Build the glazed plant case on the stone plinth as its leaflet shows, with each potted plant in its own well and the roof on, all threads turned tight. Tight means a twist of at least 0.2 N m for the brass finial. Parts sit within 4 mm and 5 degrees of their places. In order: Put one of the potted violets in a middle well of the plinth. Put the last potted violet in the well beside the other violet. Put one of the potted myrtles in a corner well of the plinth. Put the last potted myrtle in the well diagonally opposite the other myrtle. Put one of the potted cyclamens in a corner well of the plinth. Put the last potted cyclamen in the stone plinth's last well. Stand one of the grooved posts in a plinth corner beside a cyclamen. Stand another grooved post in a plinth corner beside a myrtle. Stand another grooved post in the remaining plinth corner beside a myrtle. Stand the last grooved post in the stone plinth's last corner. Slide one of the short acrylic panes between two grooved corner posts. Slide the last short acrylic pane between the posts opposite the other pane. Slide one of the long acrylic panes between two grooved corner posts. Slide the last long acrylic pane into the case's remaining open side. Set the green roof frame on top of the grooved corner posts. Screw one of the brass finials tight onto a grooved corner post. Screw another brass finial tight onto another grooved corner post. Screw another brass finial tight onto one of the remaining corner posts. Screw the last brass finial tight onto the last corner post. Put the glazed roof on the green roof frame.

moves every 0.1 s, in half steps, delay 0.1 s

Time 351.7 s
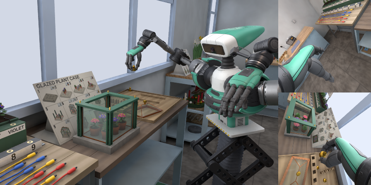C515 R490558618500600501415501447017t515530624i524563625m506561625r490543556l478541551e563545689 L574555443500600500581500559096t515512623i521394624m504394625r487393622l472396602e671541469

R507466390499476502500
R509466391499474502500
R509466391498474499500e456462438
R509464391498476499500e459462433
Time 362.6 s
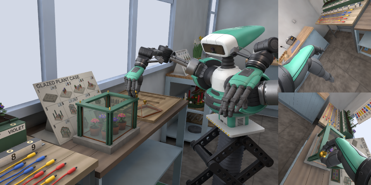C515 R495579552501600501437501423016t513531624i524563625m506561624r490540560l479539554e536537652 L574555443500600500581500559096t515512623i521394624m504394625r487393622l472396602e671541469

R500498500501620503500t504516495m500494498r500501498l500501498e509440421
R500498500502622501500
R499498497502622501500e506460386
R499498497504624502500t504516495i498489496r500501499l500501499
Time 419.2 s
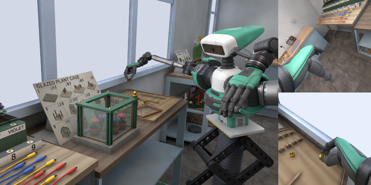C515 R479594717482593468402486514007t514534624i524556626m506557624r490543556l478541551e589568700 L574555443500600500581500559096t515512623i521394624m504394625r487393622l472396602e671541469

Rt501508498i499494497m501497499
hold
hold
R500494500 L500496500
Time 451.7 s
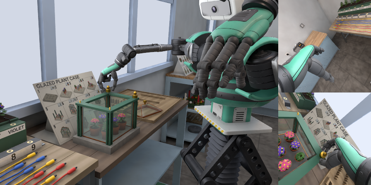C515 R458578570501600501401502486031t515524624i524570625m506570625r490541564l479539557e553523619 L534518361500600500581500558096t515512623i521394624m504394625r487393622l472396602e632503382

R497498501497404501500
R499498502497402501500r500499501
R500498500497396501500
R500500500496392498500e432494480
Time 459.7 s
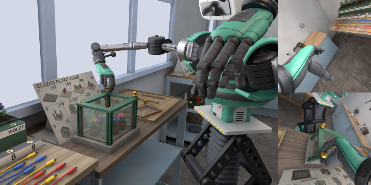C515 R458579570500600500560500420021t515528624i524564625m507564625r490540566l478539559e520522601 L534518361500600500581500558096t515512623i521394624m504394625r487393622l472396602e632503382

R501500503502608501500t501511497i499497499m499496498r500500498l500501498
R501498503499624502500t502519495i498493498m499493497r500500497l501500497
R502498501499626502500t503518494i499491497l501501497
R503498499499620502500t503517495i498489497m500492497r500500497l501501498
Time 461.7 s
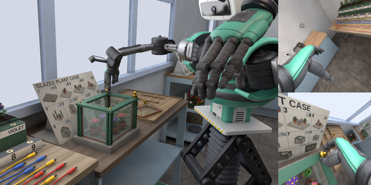C515 R458579570500600500479500598017t514531624i524563625m506562625r490542556l478542551e525522605 L533518361500600500581500558096t515512623i521394624m504394625r487393622l472396602e631504381

Rt503510497i499494498m499496498r500501499
hold
hold
R497496501t503511497i499493498
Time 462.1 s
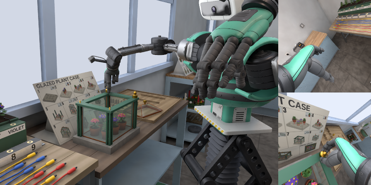C515 R458579570500600500479500598017t514530624i524563625m506561625r490543556l478542551e524522605 L534518361500600500581500558096t515512623i521394624m504394625r487393622l472396602e631504381

Rt503513497
Rt503514496i499492498
Rt503516495i498492497m500495498
Rt504518494i498491497m500494497
hold
Rt503514496i499493498m500495498
Rt501504499i500498499m500499500
R500494500500494500500t500499500i500501500m500501500
R500494500500482500500t500499500i500501500m500502500
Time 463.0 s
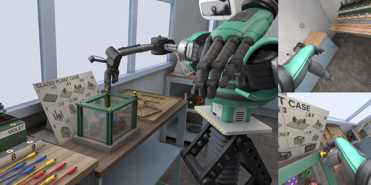C515 R458579570500600500479500598018t514530624i524564625m506562625r490543556l478542551e524522605 L534518361500600500581500558096t515512623i521394624m504394625r487393622l472396602e631504381

R500494500500464500500t500499500i500502500m500502500
R502494501500432500500t500498500i500502500m500502500
R502496501500404500500t500495500i500505500m500506500r500499501l500499501
R504498502500388500500t501495500i500504500m500506500r500499502l500500503
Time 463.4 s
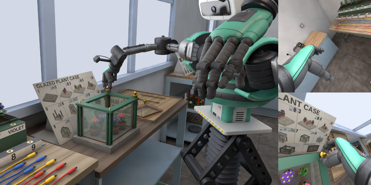C515 R458578570501600500448500585024t514527624i524566625m506565625r490543556l478542551e529522609 L533518361500600500581500558096t515512623i521394624m504394625r487393622l472396602e631504381

R504500502498384499500t501497500r500498506l501498505
R501500503498384499500i500501500r500499504l500499503
R499500502498384499500m501500500r500499506l501498503
R500500500499390502500r500499505l501499503
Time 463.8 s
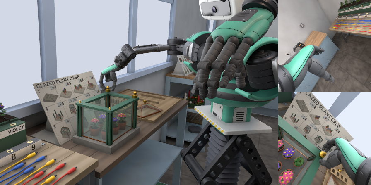C515 R458578570501600501403501523032t514523624i524570625m506570625r490541561l478540556e547523617 L534518361500600500581500558096t515512623i521394624m504394625r487393622l472396602e631504381

R500500500497398501500
R499500502497402501500l500500502
R499500502497404501500
R497500501497402501500r500500501l500500501
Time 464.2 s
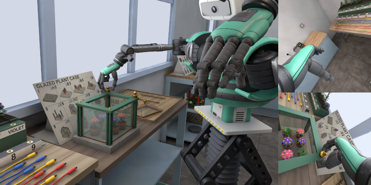C515 R458578570500600502411501454032t514523624i524570625m507570625r490540565l479539559e555523619 L534518361500600500581500558096t515512623i521394624m504394625r487393622l472396602e631504381

R498500499498396499500
R498500499497392497500
R499500497497388497500e415492469 Le502500501
R499500497499384497500
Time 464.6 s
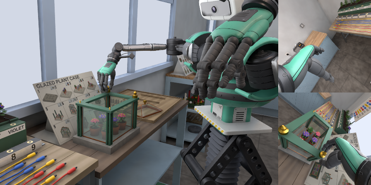C515 R458578571500600501463501407032t514523624i524570625m507570625r490540566l479539560e546523617 L534518361500600500581500558096t515512623i521394624m504394625r487393622l472396602e631504381

R498496499500382500500
R501502498499382497500
R501504498499384497500e405494432
R501506498502394496500 Le501496503
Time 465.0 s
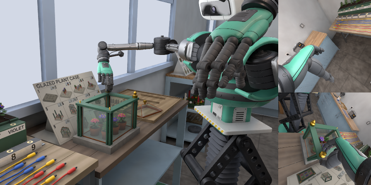C515 R458578570499600500542500409032t514523624i524570625m507570625r490540566l479539560e528522608 L534518361500600500581500558096t515512623i521394624m504394625r487393622l472396602e631503381

R500502500502432496500
hold
R504502502
hold
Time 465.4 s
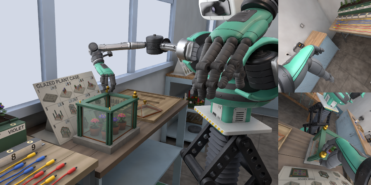C515 R458578570500600500574500432032t514523624i524570625m507570625r490540566l479539560e517521599 L533518361500600500581500558096t515512623i521394624m504394625r487393622l472396602e632503382

hold
hold
hold
R501502498
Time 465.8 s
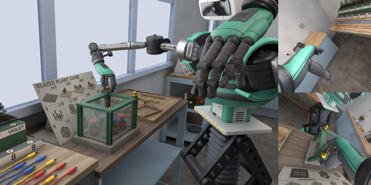C515 R458578570501600500574500432032t514523624i524570625m507570625r490540566l479539560e517521599 L534518361500600500581500558096t515512623i521394624m504394625r487393622l472396602e632503382

hold
R502502501
hold
hold
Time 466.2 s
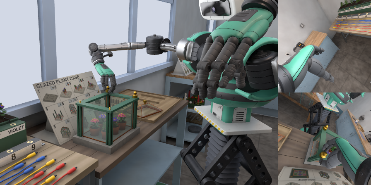C515 R458579570501600500574500432032t514523624i524570625m507570625r490540566l479539560e517521599 L534518361500600500581500558096t515512623i521394624m504394625r487393622l472396602e632503382

Rt501501500
Rt501505500i500496500m500496500
R500500500499504502500
R500498500499512502500t500505500i500496500m500496500
R500498500500520500500t500504500i500496500m500496500
R500500500500534500500t500504500i500496500m500496500
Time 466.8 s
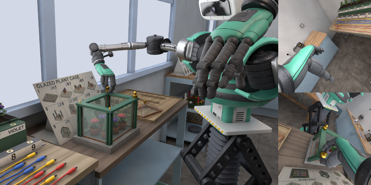C515 R458579570500600500571500430024t515528624i524566625m507566625r490540566l479539560e518521600 L534518361500600500581500558096t515512623i521394624m504394625r487393622l472396602e632503382

R500500500500554500500t500503499i500499500m500499500
R502500501502584501500t501510497i499497499m499496498r500500498l500501498
R501500503500608500500t502517494i499493497m499493496r500500497l501500497
R501500503499622502500t503518494i498491497m499493497l501500497
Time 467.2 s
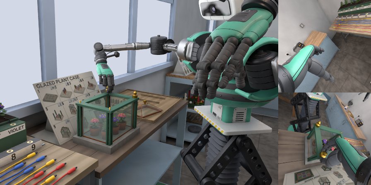C515 R458579570500600501541501409019t515530624i524565625m506564625r490540566l479539559e525522606 L534518361500600500581500558096t515512623i521394624m504394625r487393622l472396602e632503382

R502498501499624502500t503517495i498489497m500493498r500500497l501500498
R503498499499620502500r500500497l500500498
R503498499499614502500r500500497l500500498
R501498498499608502500m500494498r500500497l500500498
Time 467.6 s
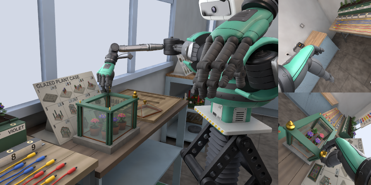C515 R458579571501600501460502408016t514532624i524564625m506562624r491540562l479539556e544523616 L534518361500600500581500558096t515512623i521394624m504394625r487393622l472396602e632503382

R501498498499602502500
R501498498501598503500r500501497l500501498
R501498498501596503500
R501498498501596503500
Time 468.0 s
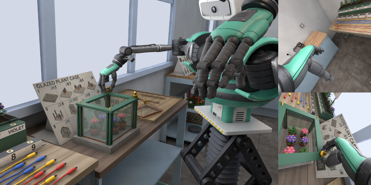C515 R458579570501600500410501457016t514532624i524564625m506562624r491540559l479540553e555524619 L534518361500600500581500558096t515512623i521394624m504394625r487393622l472396602e632503382

R499498497502602501500r499501499l500501499
R498498499502614501500
R498498499502622501500e410494471
R498498499502626501500t504517495r500501499l500501499
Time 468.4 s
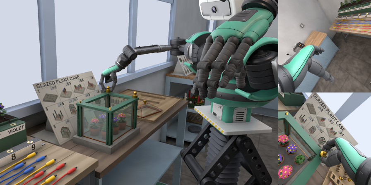C515 R459579570501600499403501526016t514532624i524564625m506562624r490541557l478541552e550524618 L534518361500600500581500558096t515512623i521394624m504394625r487393622l472396602e632503382

R498498499503626499500e386486446
R498500499503628499500
R500496500505602498500
R501498498503554497500
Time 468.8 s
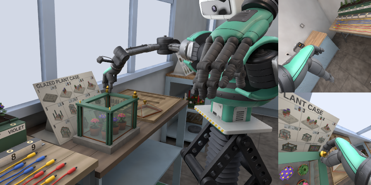C515 R459579570499600499457501590016t514532624i524564625m506561624r490542556l478542551e530522609 L534518361500600500581500558096t515512623i521394624m504394625r487393622l472396602e632503382

R500498500
R501498503501502498500t504513496i499491497m500497499r500501500
Rt504510497i499492497m500498499
R500498500
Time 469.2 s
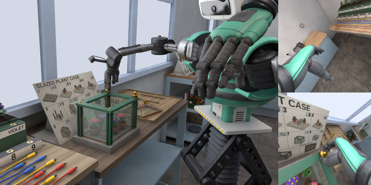C515 R459579570500600500479500598016t514532624i524564625m506562624r490542556l478542551e524522605 L534518361500600500581500558096t515512623i521394624m504394625r487393622l472396602e632503382

Rt502508498i499494498m500498499
R498498499500498500500t501503500i500498500m500499500
R500496500500494500500t500499500i500501500m500501500
R500496500500482500500i500501500
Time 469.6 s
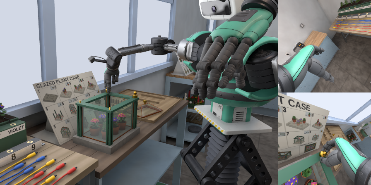C515 R459579570501600500479500598018t515530624i524565625m506562624r490543556l478542551e524522605 L534518361500600500581500558096t515512623i521394624m504394625r487393622l472396602e632503382

R500496500500464500500t500499500i500502500m500502500
R500496500500432500500t500498500i500502500m500503500
R500496500500404500500t500494500i500505500m500506500r500499501l500499501
R502496501500388500500m500506500r500500503
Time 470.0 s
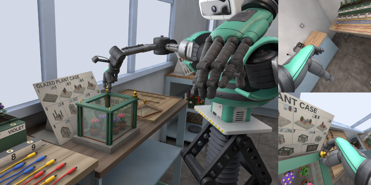C515 R458579570501600500455500589023t515528624i524567625m506565625r490543556l478542551e529522609 L534518361500600500581500558096t515512623i521394624m504394625r487393622l472396602e632503382

R503498503500384500500i499502500r500499504l501498505
R501500503497384501500l501499503
R499500502497384501500r500497504l501499506e582508526
R500498500497390501500r500498504
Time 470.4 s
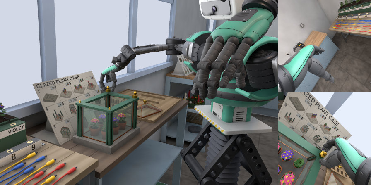C515 R459578570501600501405501532032t515523624i524571625m506571625r490542560l479540555e547523617 L534518361500600500581500558096t515512623i521394624m504394625r487393622l472396602e632503382

R499498502499398502500r500498503l500499504
R497496501497402501500r500500502
R497500501497404501500r500500502
R498500499497402501500
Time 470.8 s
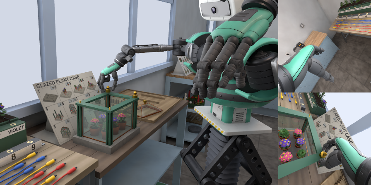C515 R459578570501600502408501461033t514523624i523570625m506571625r490539564l479539559e555524619 L534518361500600500581500558096t515512623i521394624m504394625r487393622l472396602e631503382

R498500499498396499500r500501501
R498498499498392499500e430494480
R498498499498388499500
R498498499499384497500e405486458 Le502498501
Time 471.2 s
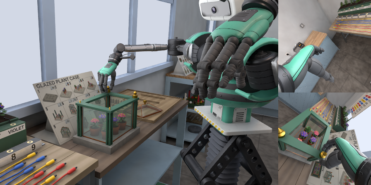C515 R458578570500600501455501411033t514523624i523570625m506571625r490540566l479539560e546524617 L534518361500600500581500558096t515512623i521394624m504394625r487393622l472396602e632503382

R501502498499382497500
R498498499501384498500
R501504498501384498500
R499504497501394498500e417494433
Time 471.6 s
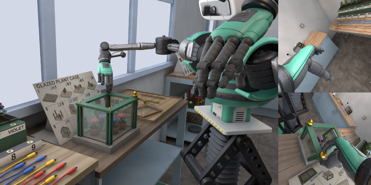C515 R458578570499600500532501405033t515523624i523570625m506571625r490540566l479539560e528522608 L534518361500600500581500558096t515512623i521394624m504394625r487393622l472396602e632503382

R500504500502432496500
hold
hold
hold
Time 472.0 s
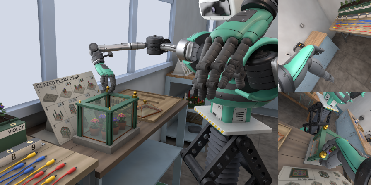C515 R458579570500600500574500432033t515523624i523570625m506571625r490540566l479539560e518521599 L533518361500600500581500558096t515512623i521394624m504394625r487393622l472396602e632503382

R502500501500498500500
hold
R499500497500500500500t500504500i500497500m500498500
R500498500500504500500t500505500i500495500m500492500
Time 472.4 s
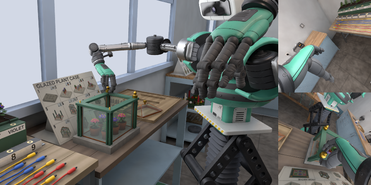C515 R458579570500600500574500433033t515523624i523570625m506571625r490540566l479539560e517521599 L534518361500600500581500558096t515512623i521394624m504394625r487393622l472396602e632503382

R500498500500506500500t500505500m500491500
R502500501500512500500t500505500i500495500m500496500
R500500500500520500500t500505500i500495500m500497500
R500500500500536500500t501504499i500499500m500499500
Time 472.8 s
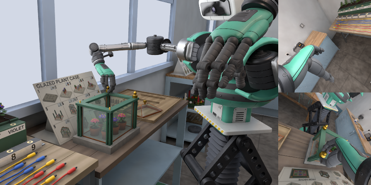C515 R458579570500600500571500430021t515528625i523565625m506563625r490540566l479539560e518521600 L534518361500600500581500558096t515512623i521394624m504394625r487393622l472396602e632503382

R500500500500556500500t502509497i500497498m500496498r500500498l500501498
R502500501500586500500t502513496i499495498m500493497r500500497l501500497
R504500502500610500500t502514496i499493498l501501497
R504498502499624502500t503515496i498492498m500493498r500500497l501501497
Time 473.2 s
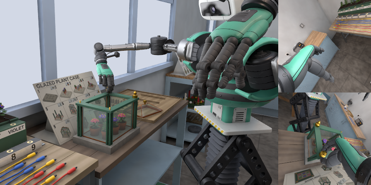C515 R458579570500600501540501408018t514530624i524565625m506562624r490540564l479539558e525522606 L533518361500600500581500558096t515512623i521394624m504394625r487393622l472396602e632503382

R504498502499626502500t503517494i498491497m500493497r500500497
R502498501499620502500l500500498
R501500498499612502500r500500497l500500498
R501500498499606502500t504517495l500500498
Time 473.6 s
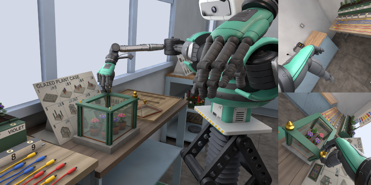C515 R458579571501600501458501409017t514531624i524564625m506562624r491540561l479540555e545524617 L534518361500600500581500558096t515512623i521394624m504394625r487393622l472396602e632503382

R501498498499602502500
R501498498499598502500r499501498l500501498
R501498498501596503500
R501498498502596501500
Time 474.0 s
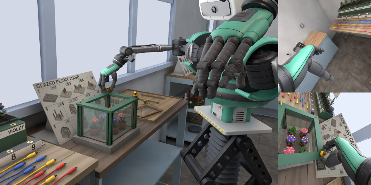C515 R459579570501600500409501458017t515530624i524564625m506562624r490541558l479541552e555524619 L534518361500600500581500558096t515512623i521394624m504394625r487393622l472396602e632503382

R499498497502602501500r500501499l500501499
R497498497502612501500
R497498497502620501500e412494472 Le502500501
R498498499502624501500r500502499
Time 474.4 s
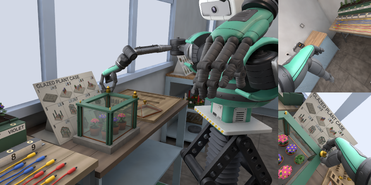C515 R459579570501600500404501526018t515530624i524564625m506561624r490542556l478542551e549524618 L534518361500600500581500558096t515512623i521394624m504394625r487393622l472396602e632503382

R497498501502626501500
R497500501503626499500e394490438
R499498497503600499500
R499496497503554499500
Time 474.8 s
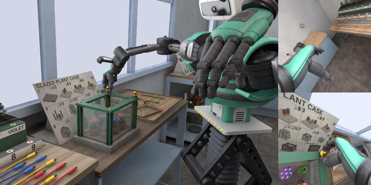C515 R459579570500600499457501590017t515530624i524564625m506561624r490543556l478542551e530522609 L534518361500600500581500558096t515512623i521394624m504394625r487393622l472396602e632503382

R500498500503518499500
hold
Rt503514496i499492498m500495498
Rt502511497i499494499m500496499
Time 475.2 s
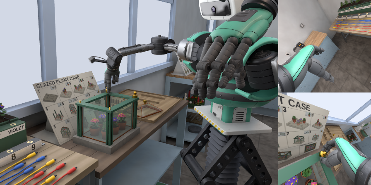C515 R459579570500600500479500598017t515531624i524564625m506561624r490543556l478542551e524522605 L534518361500600500581500558096t515512623i521394624m504394625r487393622l472396602e632503382

R498498499
Ri498493498
R497496501
hold
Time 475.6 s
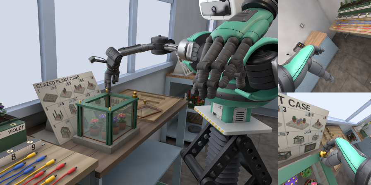C515 R459579570500600501479499598018t515530624i524565625m506562625r490543556l478542551e524522605 L534518361500600500581500558096t515512623i521394624m504394625r487393622l472396602e632503382

hold
Rt503514496i499493498m500495498
Rt503516495i499492497m500494497
Rt502513496i499493498m500495498
R498498499500498500500t501504499i499498499m500498499
R500496500500494500500t500499500i500501500m500501500
R500494500500482500500t500499500i500502500m500502500
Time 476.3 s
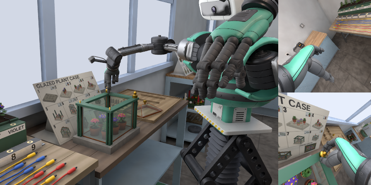C515 R459579570501600501478500598019t514529624i523565625m506562625r490543556l478542551e524522605 L534518361500600500581500558096t515512623i521394624m504394625r487393622l472396602e632503382

R500494500500464500500t500498500i500502500m500502500
R500496500498432499500t500498500i500502500m500502500
R499496502498404499500t500496500i500504500m500506500r500499501l500499501
R501498503500388500500i500503500m500507500r500499502
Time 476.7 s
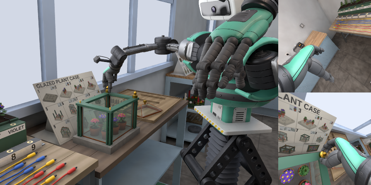C515 R458578570501600500448500585025t514527624i524568625m506565625r490543556l478542551e529522609 L533518361500600500581500558096t515512623i521394624m504394625r487393622l472396602e632503382

R504500502499384502500m500504500r500498506l501498505
R502500501499384502500t501499500r500499504l500499503
R500498500498384499500r500499506l501499506
R500500500498390499500r500499505
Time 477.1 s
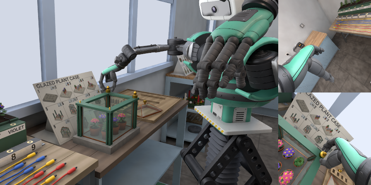C515 R458578570501600501403500522031t515524624i524570625m506570625r490541561l478540555e548524617 L534518361500600500581500558096t515512623i521394624m504394625r487393622l472396602e632503382

R499500502497398501500r500499503l501499504
R499500502497402501500r500500502
R499500502497404501500
R498500499497402501500
